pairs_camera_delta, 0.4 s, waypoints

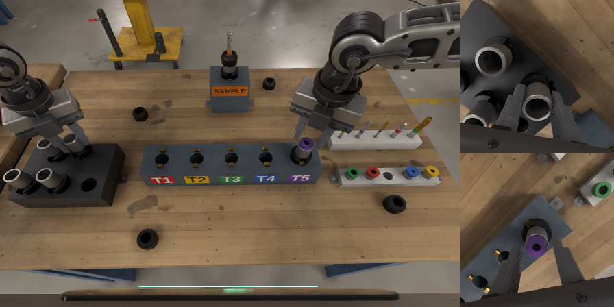R 168 -33 475, 0 54 84, 87 41 -27, 38. L -351 -24 507, -1 54 84, 85 -44 28, 32. Base. Head 0 57. Camera 518, 0 -54 -84

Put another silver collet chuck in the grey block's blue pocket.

R: position x=+83 y=+7 z=-4 rotation rx=-0.2 ry=+0.0 rz=+0.1 | L: position x=+20 y=-55 z=-86 rotation rx=+0.1 ry=+0.1 rz=+0.0 grip=-32 | base forward=+0 left=+0 turn_left=+0.0 | head pan=+0.0 tilt=-0.1
